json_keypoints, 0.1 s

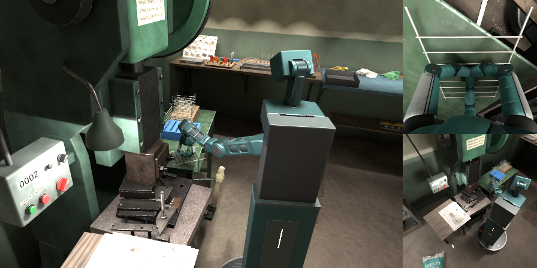R 486 446 805, -2 3 -100, -99 11 2, 1, tips 0 -8 137, 7 4 137, -9 5 137. Base. Camera -987 257 1754, 88 6 -47, 8 -100 3
{"arm": {"points": [488.0, 443.3, 925.3, 496.3, 445.2, 805.1, 475.7, 447.4, 805.5], "thumb": [0.0, -7.7, 136.5], "index": [7.0, 4.0, 137.0], "middle": [-8.9, 5.1, 136.6]}, "base": [0.0, 0.0, 0.000]}

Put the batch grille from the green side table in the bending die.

{"arm": {"points": [487.9, 443.4, 943.4, 496.1, 445.5, 823.3, 476.0, 447.6, 823.7], "thumb": [0.0, -3.4, 133.7], "index": [0.5, 0.0, 131.7], "middle": [-1.6, 1.2, 132.5]}, "base": [-0.1, 0.0, 0.001]}
